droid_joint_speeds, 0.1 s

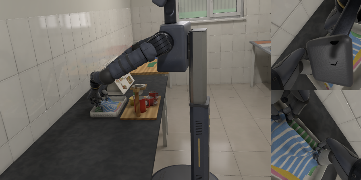R joints 73 18 -108 62 68 -54 39, 602 -134 40, -32 -23 -92, 90 21 -37, 0, tips 15 45 122, 23 56 125, 3 54 124, -10 43 56, -22 42 51. L joints 62 15 -83 66 58 -64 45, 577 29 67, -38 -2 -93, -91 19 37, 0, tips 20 -48 121, 25 -60 126, 5 -49 122, -10 -43 56, -22 -42 51. Torso joints 806. Base. Camera -263 1544 706, 33 -89 -31, -94 -32 -8

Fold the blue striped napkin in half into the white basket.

[-0.01, -0.03, 0.01, -0.06, 0.02, 0.01, -0.04, 1.00, -0.013, -0.135, 0.050, 0.013, 0.080, 0.025, 0.000, 0.076, 0.030, 0.000, -0.005, 0.020, 0.005, -0.006, 0.031, 0.00, -0.03, 0.01, -0.09, 0.06, 0.00, -0.07, 1.00, -0.014, 0.140, 0.050, 0.012, -0.080, 0.025, 0.005, -0.076, 0.025, 0.000, 0.012, 0.027, 0.005, 0.006, 0.031, 0.000, 0.000, 0.000, 0.00]
